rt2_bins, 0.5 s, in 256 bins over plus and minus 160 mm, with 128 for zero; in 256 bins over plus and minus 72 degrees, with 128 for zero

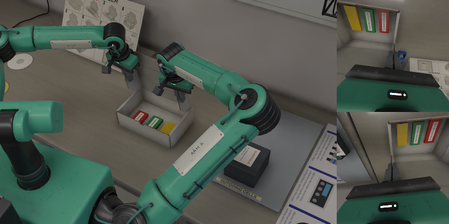R 600 -154 178, 19 -3 -98, 7 100 -2, 2. L 636 65 177, 18 -3 -98, 22 97 1, 2. Base. Camera -341 -573 1177, 62 31 -72, 40 -92 -5

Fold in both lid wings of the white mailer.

0 132 134 112 129 102 119 255 130 128 112 120 104 140 255 128 128 128
